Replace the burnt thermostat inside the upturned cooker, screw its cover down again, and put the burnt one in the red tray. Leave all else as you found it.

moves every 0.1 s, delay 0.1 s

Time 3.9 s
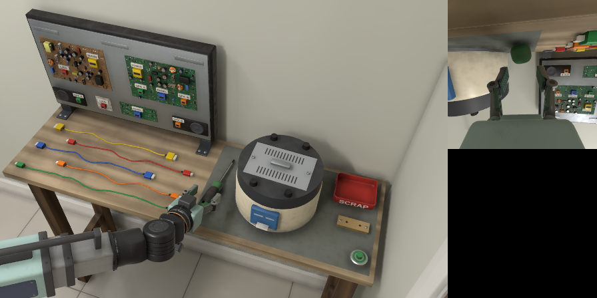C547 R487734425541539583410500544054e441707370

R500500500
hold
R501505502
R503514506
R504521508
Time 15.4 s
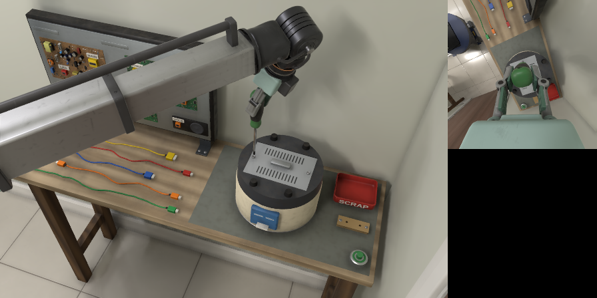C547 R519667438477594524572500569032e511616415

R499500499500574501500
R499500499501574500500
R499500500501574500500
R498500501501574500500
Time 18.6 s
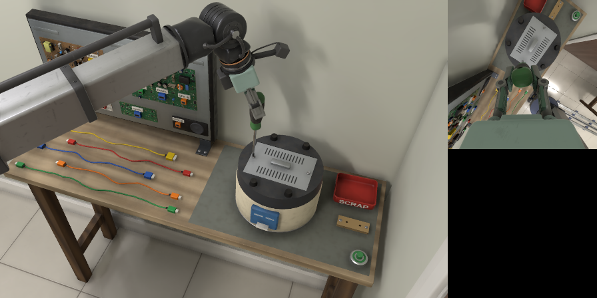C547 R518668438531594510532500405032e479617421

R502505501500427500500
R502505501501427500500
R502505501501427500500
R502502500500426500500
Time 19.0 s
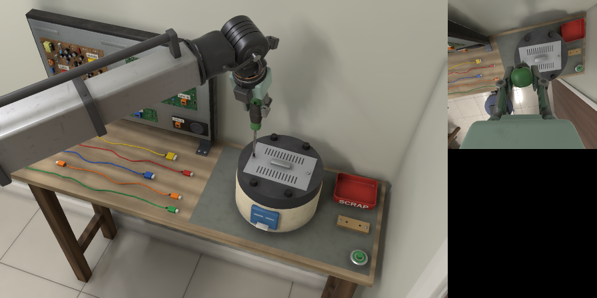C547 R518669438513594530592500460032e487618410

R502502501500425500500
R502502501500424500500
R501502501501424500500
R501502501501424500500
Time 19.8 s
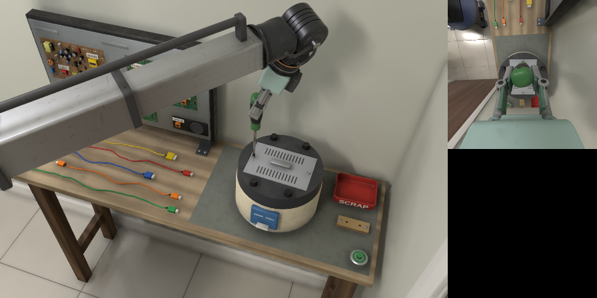C547 R519669438468594508525501597032e515617421

hold
hold
hold
hold
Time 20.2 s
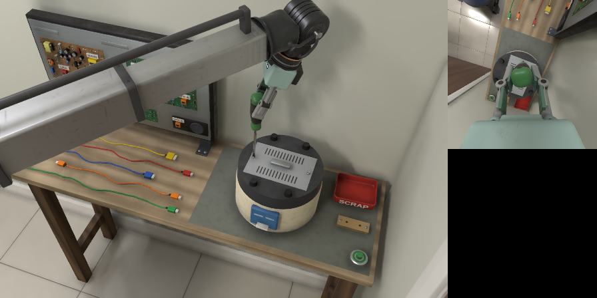C547 R519669438467594499499500600032e517617427

R500497501500504500500
R500493501500513500500
R499492500501532500500
R498494499501552499500
R498497498501566500500
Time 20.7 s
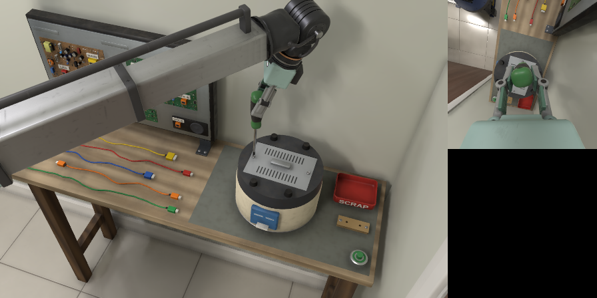C547 R520668439467594504512500599032e516616425

R499499498500572500500
R499499498500574501500
R498500499500574501500
R498500499500574500500
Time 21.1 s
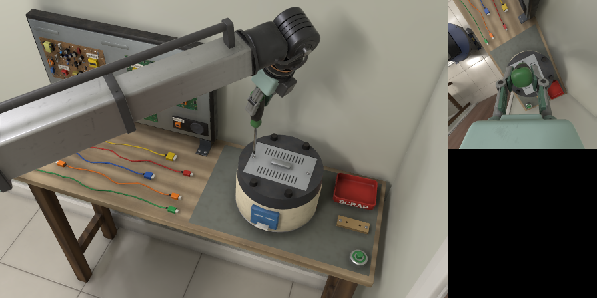C547 R519667438480594526579500561032e508616412

R498500500501574500500
R498500500500574500500
R498500500501574500500
R499499501500573500500
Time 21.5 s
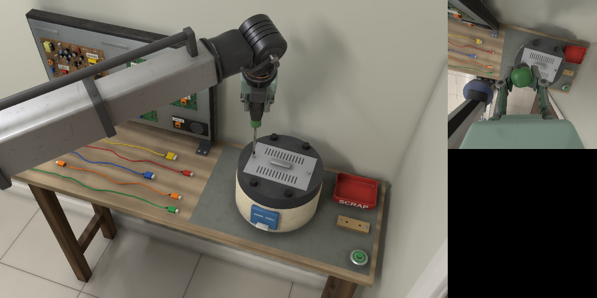C547 R518667438507594532598500480032e492616408

R499499501501572500500
R499499502501571500500
R499500502501570500500
R500500502500571500500
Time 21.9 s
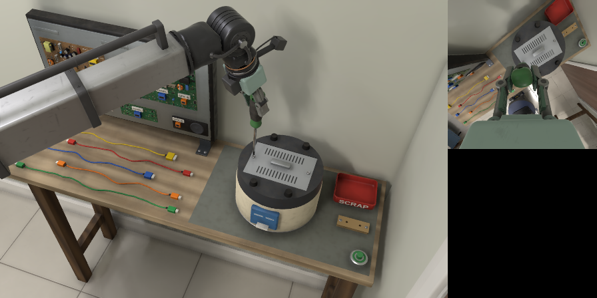C547 R518667438528594517551500414032e480616416

R500500502500573500500
R501500502500574500500
R501500502500574500500
R501500501500574500500
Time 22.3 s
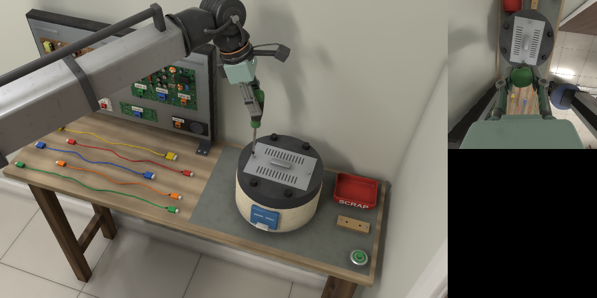C547 R518667439532594490471500404032e480616430

R501500501500574500500
R501500501500574500500
R502500501500573500500
R502500501500555500500
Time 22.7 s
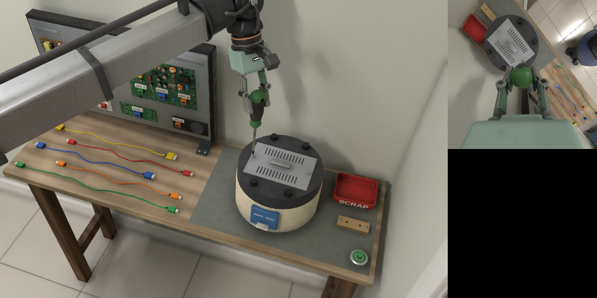C547 R518667439514594470409500459032e490616442

R501502501500532500500
R499504501
R499507500500502500500
R499506499500481500500
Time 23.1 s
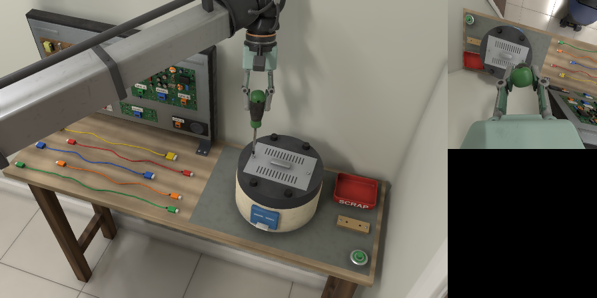C547 R519668440498594467400500507032e500616444

R499505499500456500500
R499505499499437500500
R499505499499427500500
R500505498499425500500
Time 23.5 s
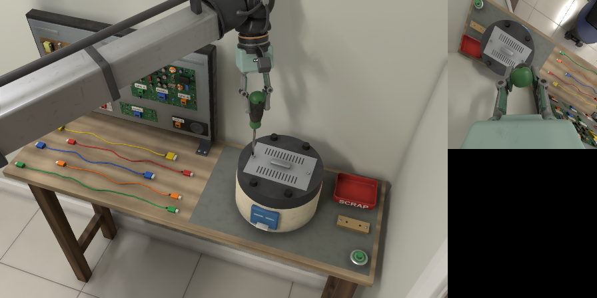C547 R518668439510594469405500470032e492617443

R500505498500424500500
R500505498500424499500
R501505499500425499500
R501505499500426499500
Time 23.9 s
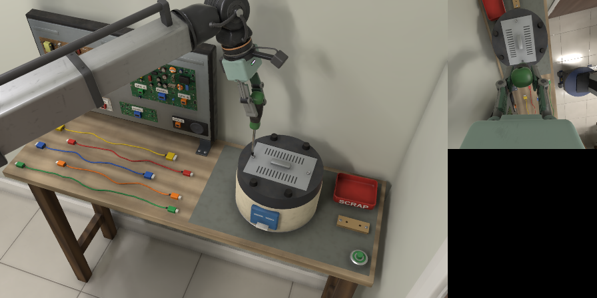C547 R518668439530595487460500408032e481617432

R502505500500427499500
R502505500500427499500
R502505500500427499500
R502505501501427500500
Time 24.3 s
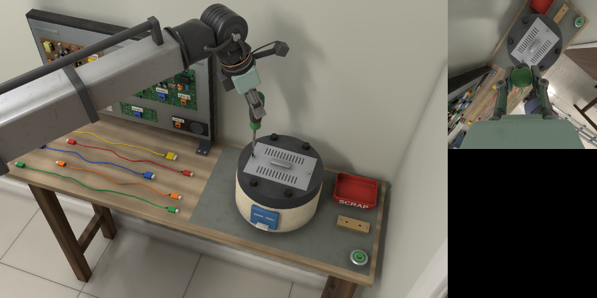C547 R518668438530594514542500409032e480617417

R502505501501428500500
R502505501501427500500
R502505502501426500500
R502505502501424500500
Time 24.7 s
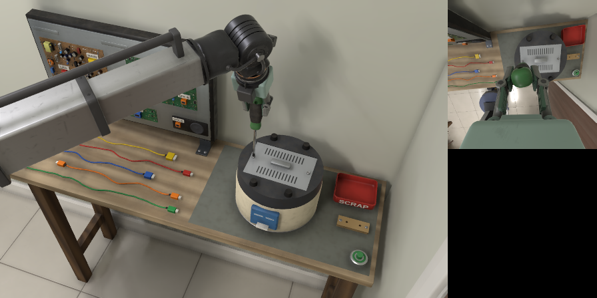C547 R518668438510595531595500469032e490617409

R502505502501423500500
R502505502501423500500
R502505502501424500500
R503505502501424500500
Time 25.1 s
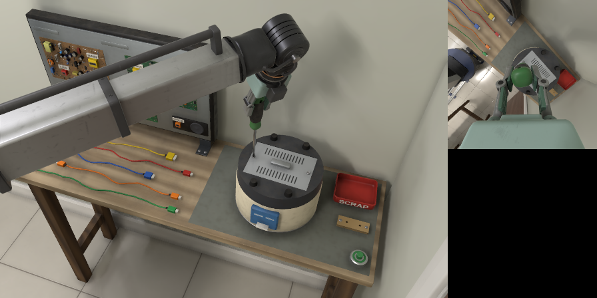C547 R519668438482594528585500553032e507617411

R503505503501424499500
R502505503501434499500
R502505503501457499500
hold
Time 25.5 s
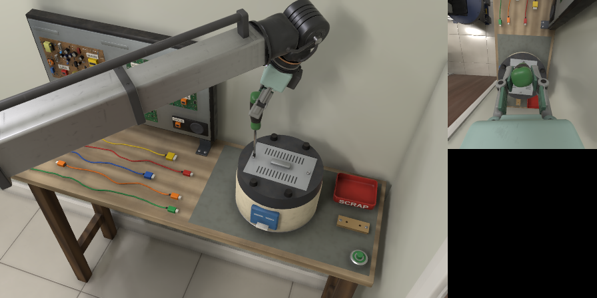C547 R519668438467594504516502599032e516617424

hold
R501505501502498499500
hold
R501504501
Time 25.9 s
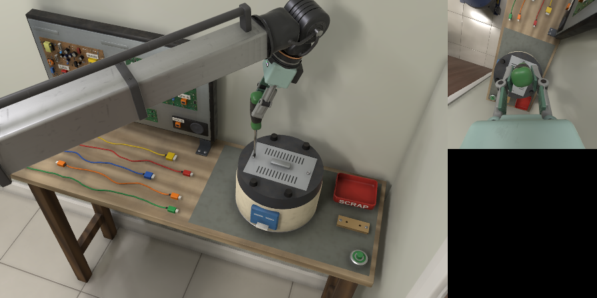C547 R519668438466594498499501600032e517617428

R501499502
R500493502502502499500
R500490501502521499500
R498489498501545499500
R498493497500564500500
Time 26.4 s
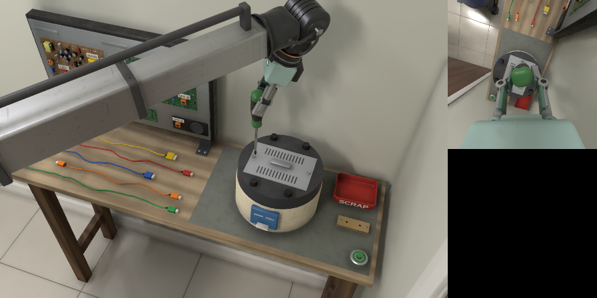C547 R520667439467594501504500600032e516615426

R499497498500573501500
R499498499500576501500
R499499499500576500500
R498499499500576500500
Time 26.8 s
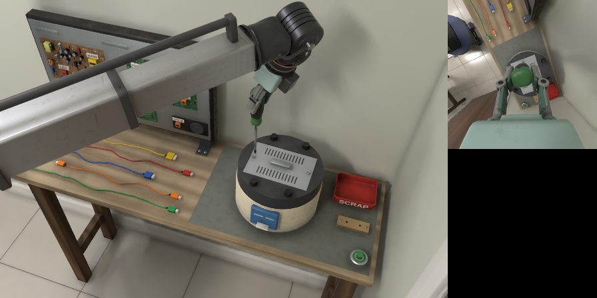C547 R519665438477594524573500568032e510614414

R498499499501576500500
R498499500501575500500
R498499501501574500500
R498499501500572500500
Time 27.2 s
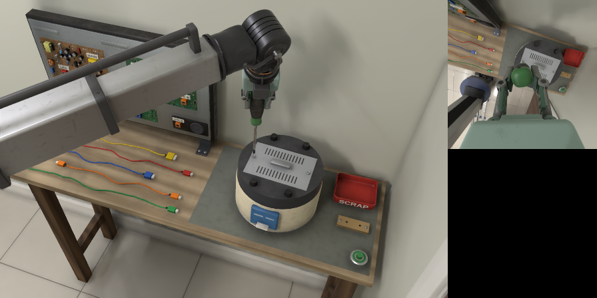C547 R519665438504594533599500487032e494614408

R499499501500572500500
R499500501500572500500
R499500502501573500500
R499500502501573500500
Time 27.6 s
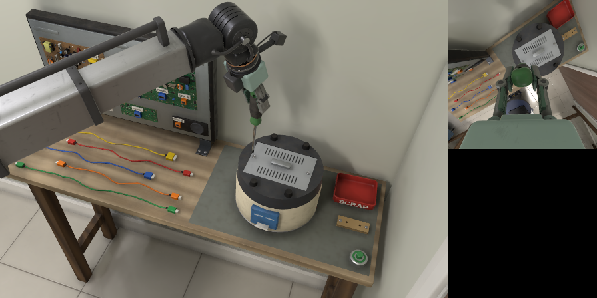C547 R518665438527594518557500418032e481614415

R500499502501572500500
R501499502500573500500
R501499502500574500500
R501499501500576500500
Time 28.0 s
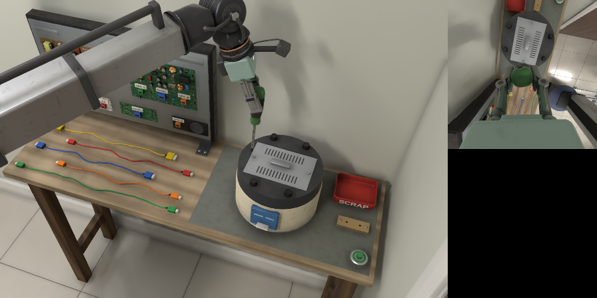C547 R518665439532594493477500403032e479614429

R501499501500576500500
R501499501500576500500
R502500501499576500500
R502500501499576500500
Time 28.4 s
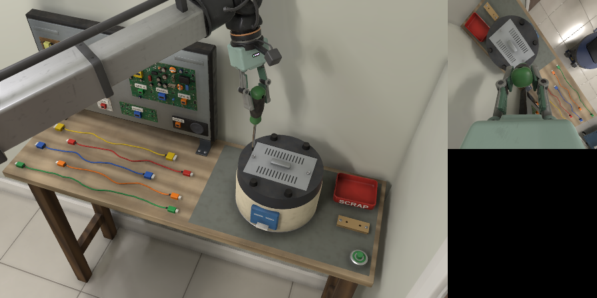C547 R518665439515595471411500455032e490613441

R502499500500576500500
R502501500500563500500
R501504500500539500500
R500506500
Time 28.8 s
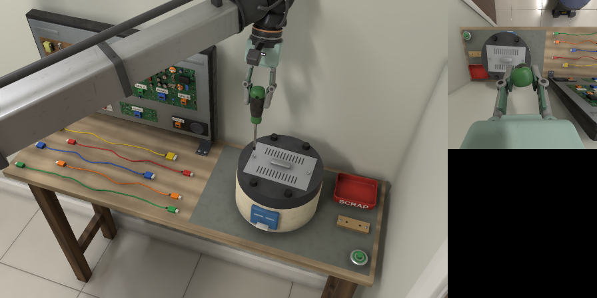C547 R519665439488594470407500538032e505613443

R499505501500505500500
hold
hold
hold
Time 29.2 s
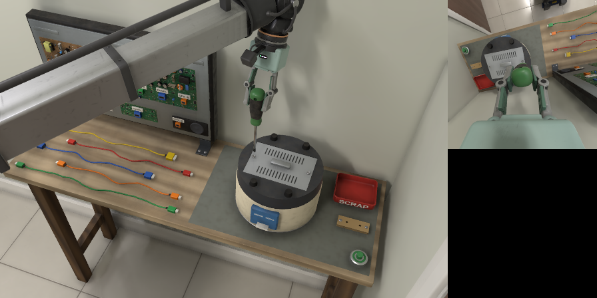C547 R519666439483594472414500552032e508615442

R500501499499500501500
R501503498498500501500
R501505498
R501506499
R500507500
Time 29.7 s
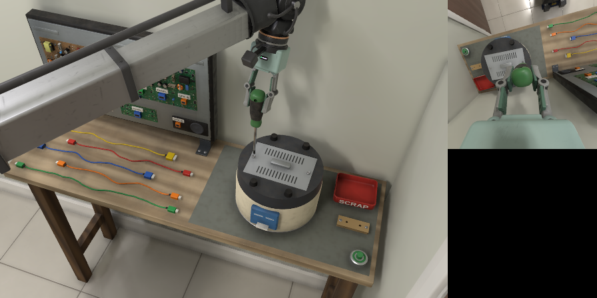C547 R519667439482594470414500552032e509616442

R500507500500496500500
R499505500500476500500
R498504500500452500500
R498504500500434500500
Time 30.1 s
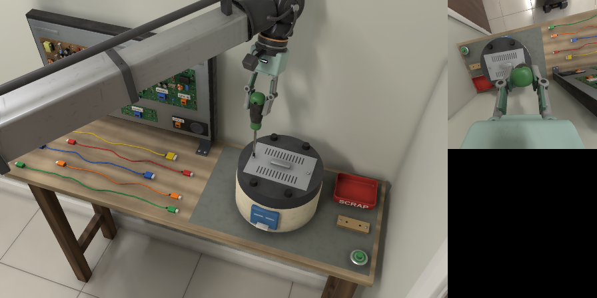C547 R519669439484594469411500546032e508617443

R498504500500426500500
R498503499500424500500
R498503499500424500500
R499503499499424500500
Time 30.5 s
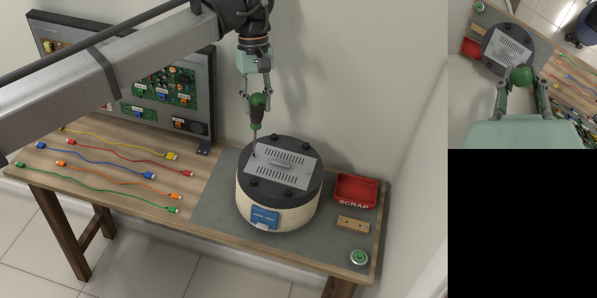C547 R518669439511594467405501469032e492618443

R499503498499424501500
R500503498499424501500
R500503498499426500500
R500503498499428500500
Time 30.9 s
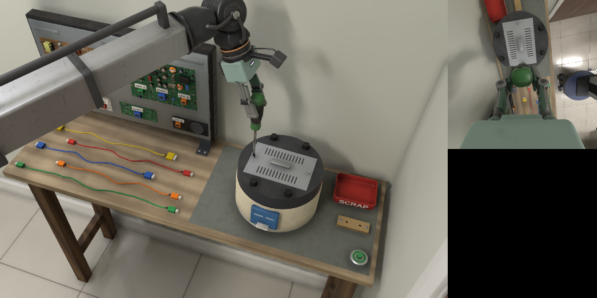C547 R518669438533594487463501407032e479618431

R500503498499429500500
R501503498499430500500
R501503499499430500500
R502503499499430500500
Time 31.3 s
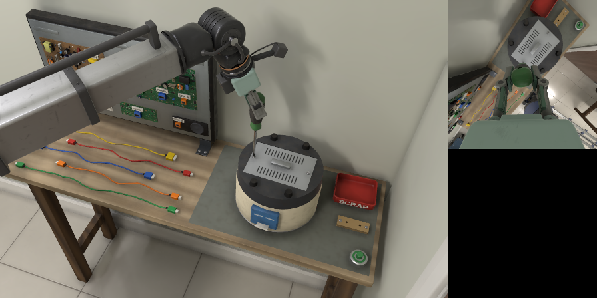C547 R518669438532593516543501410032e478618416

R502502499499429500500
R502503499499428500500
R502503500499426500500
R502503500499424500500
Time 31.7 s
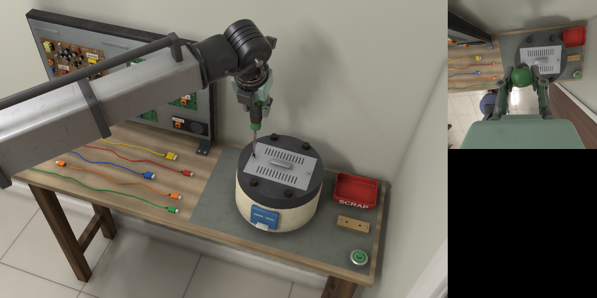C547 R518669437511593534595500469032e490618407

R502503501500424500500
R502503501500423500500
R501503501500424500500
R501503502500423500500
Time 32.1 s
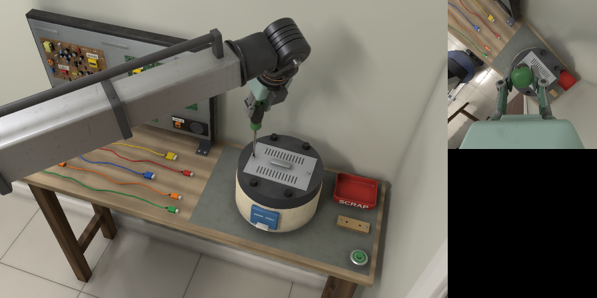C547 R519669438482594530585500552032e507618410

R501503502500424500500
R501503501500435501500
R501503501500458501500
R501503500500479501500
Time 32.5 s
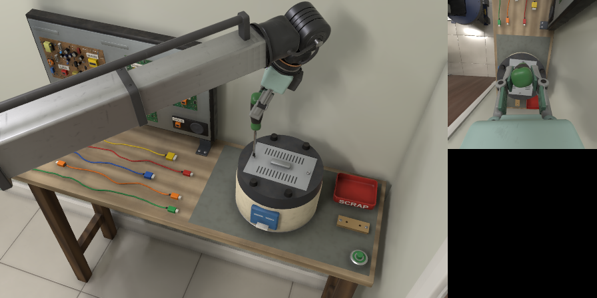C547 R519669438466594506516500599032e517617423

hold
hold
hold
R500498500500505500500
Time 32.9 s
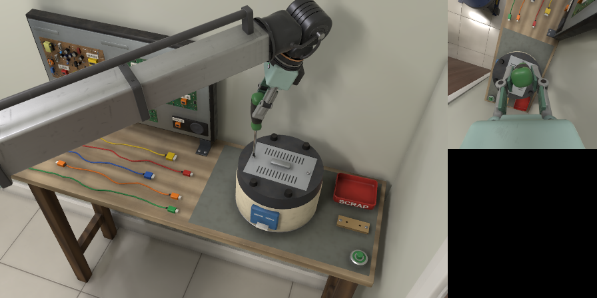C547 R520669438465594500498500600032e518617427

R499494500500513500500
R499493499500533500500
R498493499500552499500
R498497498500566500500
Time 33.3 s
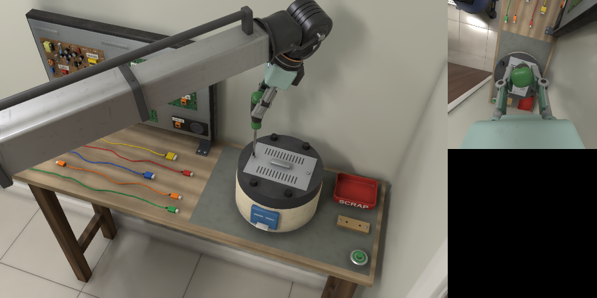C547 R520668438465594504512500599032e517616424

R498499498500572500500
R498499499500574501500
R499499499500574501500
R499500499501574500500
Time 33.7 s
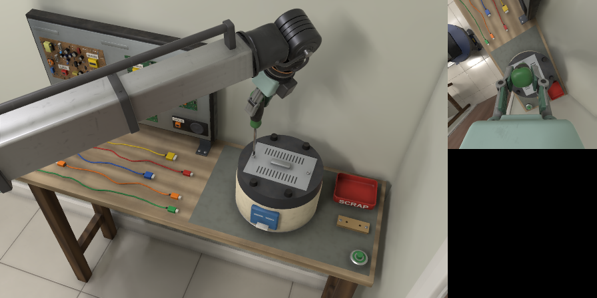C547 R519667438479594527579500561032e508616412

R499500500501574500500
R498500500500574500500
R498499500500574500500
R498500501500573500500
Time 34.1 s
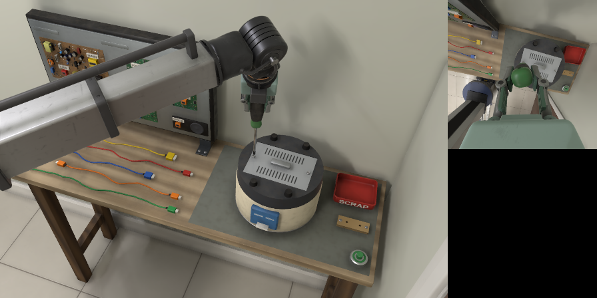C547 R519667438507594534598500480032e492616407

R499500501501572500500
R499500502501571500500
R500499501501570500500
R500499502500571500500
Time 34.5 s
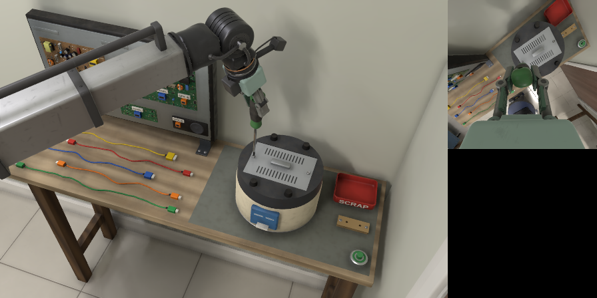C547 R518667438530594518551500414032e480616415

R500499502500573500500
R500500502500574500500
R500500502500574499500
R501500501500574499500
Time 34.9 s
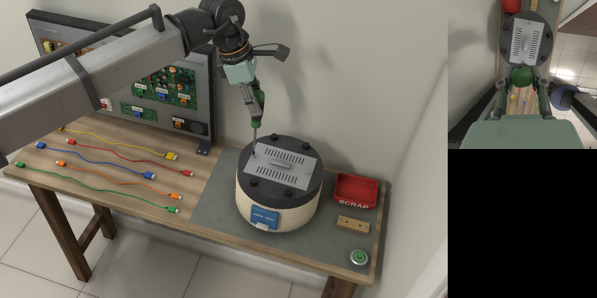C547 R518667438533594490471500404032e479616430

R501500501500574500500
R502500501500574500500
R502500501500573500500
R501501501499555500500
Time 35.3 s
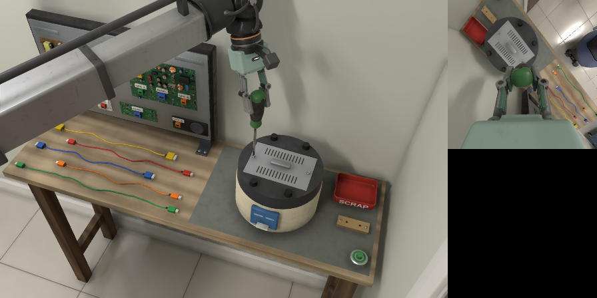C547 R518667439514594469409500459032e490616442

R501502501499532500500
R499505501
R499507500500502500500
R499506499501481500500
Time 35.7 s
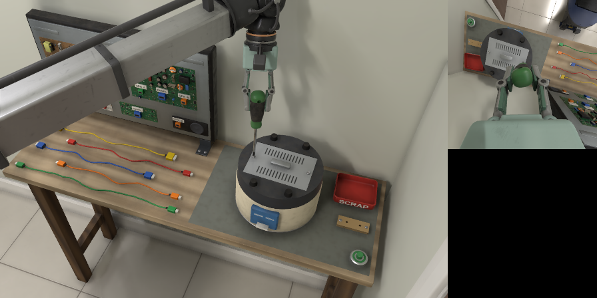C547 R519668439498594465400500507032e500617445

R499504498500457500500
R498503499500437500500
R499503499499427500500
R499503498499424501500
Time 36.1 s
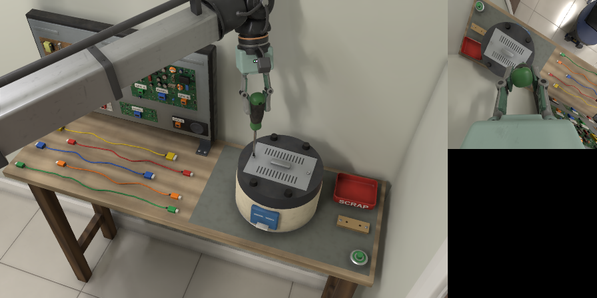C547 R518669439511594467404501470032e492618443

R500503498499424501500
R500503498499425500500
R500502498499426500500
R500502499499427500500
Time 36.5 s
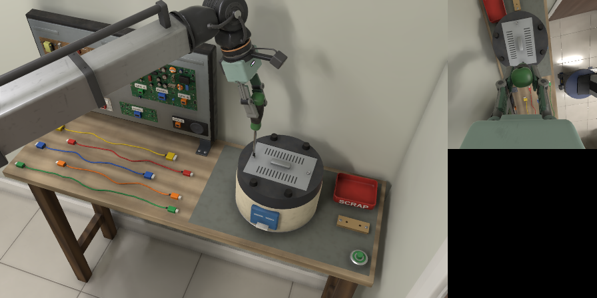C547 R518669438532594487460501408032e480618431

R500502499499429500500
R501503499499430500500
R501502499499431500500
R501502499499430500500
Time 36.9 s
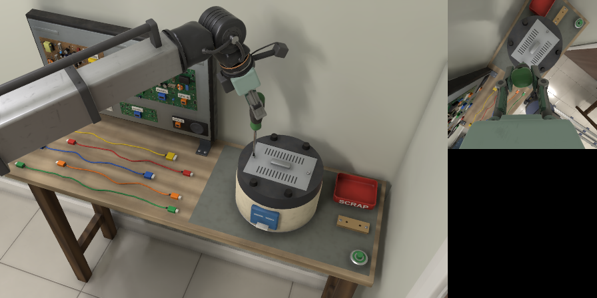C547 R518669438532594515540501408032e479618417

R501503499499429500500
R502503499499428500500
R502502500500426500500
R502502500500425500500
